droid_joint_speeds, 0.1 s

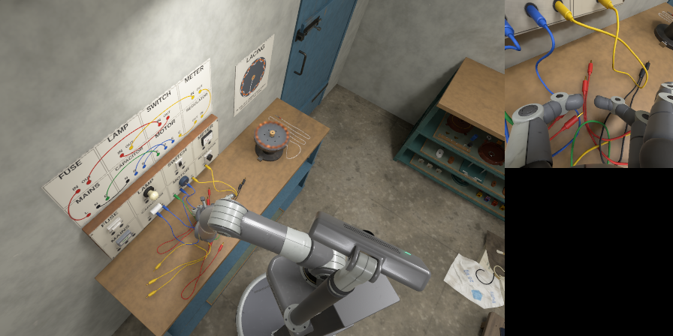R joints -57 59 -13 110 91 -40 77, 580 264 877, 70 -25 -67, -21 -97 14, 17, tips 0 -21 158, 30 122 159, 0 19 160, -30 124 157. Torso joints 886. Base. Camera -119 443 2381, 47 -26 -85, -38 -92 7

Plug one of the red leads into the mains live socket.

[0.02, 0.06, 0.00, -0.05, -0.03, 0.01, 0.02, 0.89, 0.000, 0.000, 0.000, 0.000, 0.000, 0.000, 0.000, 0.000, 0.000, 0.000, 0.000, 0.000, 0.000, 0.000, 0.000, 0.00]
